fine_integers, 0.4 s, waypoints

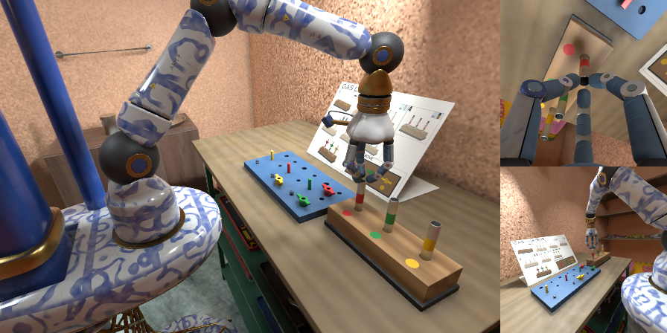R 523 -162 154, 0 -1 -100, 100 1 0, 13, tips 0 -14 146, 13 8 146, -12 8 146. Base. Camera 102 -544 456, 33 83 -45, 92 -40 -6
52346,-16187,15389,22061,22330,-111,1285,0,-1360,14624,1255,844,14634,-1245,753,14605,0,0,0

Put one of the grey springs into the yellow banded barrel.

52297,-16224,17271,22059,22330,-110,1578,0,-1601,14625,1355,844,14634,-1369,774,14606,-18,10,-1
